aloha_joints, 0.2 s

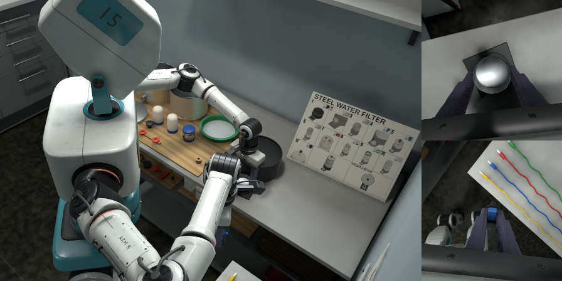R joints 126 63 -111 130 -71 89 -102, 330 -250 275, 0 -1 -100, -25 -97 1, 16. L joints 77 26 -97 77 -99 75 -90, 522 140 43, 0 -1 -100, -61 79 -1, 67. Torso joints 383. Base. Camera 170 -800 1119, 17 73 -66, 98 -18 5
[1.343, 0.455, -1.685, 1.339, -1.723, 1.313, -1.567, 0.53, 2.201, 1.103, -1.942, 2.272, -1.236, 1.556, -1.777, 0.13, 0.383, 0.000, 0.000, 0.000]

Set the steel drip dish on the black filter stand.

[1.334, 0.451, -1.687, 1.327, -1.727, 1.304, -1.574, 0.45, 2.201, 1.103, -1.942, 2.273, -1.236, 1.556, -1.777, 0.00, 0.383, 0.000, 0.000, 0.000]
